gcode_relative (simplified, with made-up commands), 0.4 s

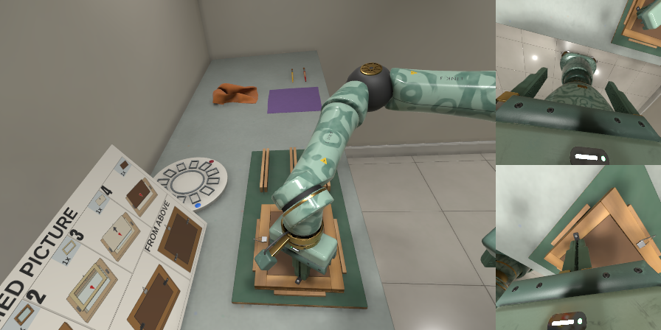R 525 -120 41, 0 0 -100, 84 -54 0, 3. L 342 68 296, 0 0 -100, 0 -100 0, 110. Base. Camera 543 185 572, 14 -76 -63, -99 -9 -12

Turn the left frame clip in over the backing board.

T1 G91 G1 X6.0 Y-2.1 Z0.0 A0.1 B0.1 C23.7 S0.4
